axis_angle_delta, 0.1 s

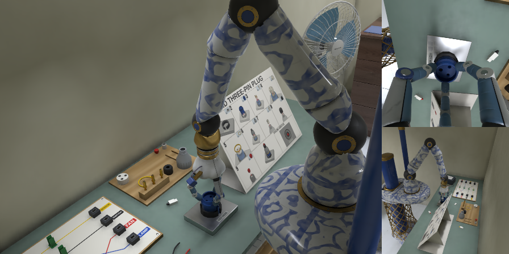R 365 102 79, 0 2 -100, 92 -38 -1, 42, tips 0 -28 146, 27 15 146, -25 14 146. Base. Camera -148 714 795, 58 -63 -51, -76 -64 -8

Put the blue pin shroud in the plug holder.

position: 0.0 0.0 0.1; gripper: 4.4; thumb: 0.0 -0.1 0.0; index: 0.1 0.1 0.0; middle: -0.1 0.1 0.0
base: 0.0 0.0 0.0
